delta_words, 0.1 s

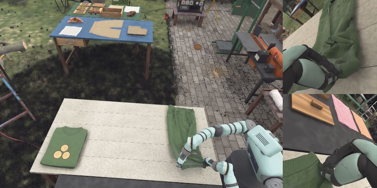R 328 1256 497, 0 100 1, -70 1 -71, 0, tips 15 36 103, 18 48 105, 7 46 104. L 523 1256 496, 0 100 0, 53 0 -84, 0, tips 12 -40 102, 18 -46 105, 2 -39 102. Base. Camera 1372, 3 73 68, 100 -4 0

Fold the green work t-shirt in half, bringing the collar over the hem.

R right 1t504533478i498475486m497489494 L right 0t507469477i497526484m502506496 B500500500
